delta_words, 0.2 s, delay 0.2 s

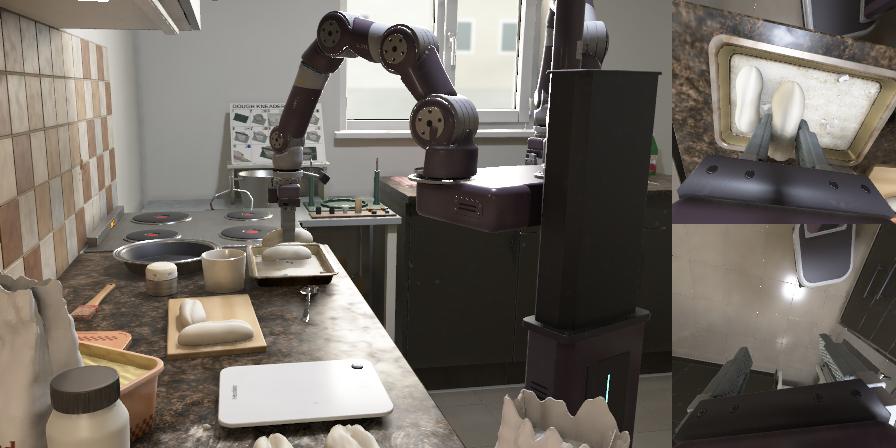R 544 236 1690, 1 100 1, -84 1 -53, 94. L -112 329 1499, 0 100 0, 16 0 -99, 34. Base. Camera 407, 0 20 98, 100 0 0

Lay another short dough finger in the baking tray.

R right 0 L down 53 away 1 tipaway 0 close 1 B500500500
